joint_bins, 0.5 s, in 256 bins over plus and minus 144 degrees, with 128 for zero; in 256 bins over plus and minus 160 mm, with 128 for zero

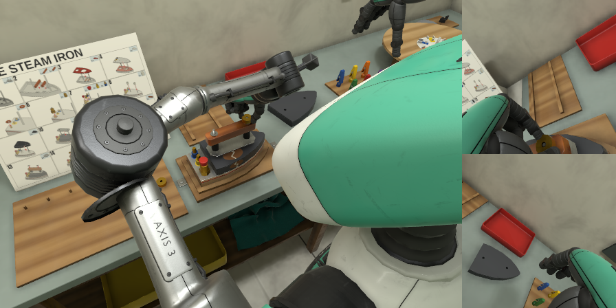R joints 108 101 -53 123 92 -95 32, 381 -414 304, 0 0 -100, 98 -20 0, 96, tips 15 -12 123, 21 106 124, 4 106 125, -13 107 122, -28 104 102. L joints 128 0 -104 93 74 -78 97, 499 -137 148, 5 0 -100, -100 -2 -5, 6, tips 27 -33 123, 15 -63 125, 7 -45 63, -10 -43 56, -22 -42 51. Torso joints 172. Base. Camera 73 240 655, 53 -41 -75, -63 -78 -2

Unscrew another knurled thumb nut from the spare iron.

128 128 128 128 128 128 128 255 128 128 128 128 128 128 128 128 128 128 128 128 128 128 128 128 128 128 128 128 128 128 23 127 162 147 121 96 145 128 128 128 128 128 128 128 128 128 128 128 128 128
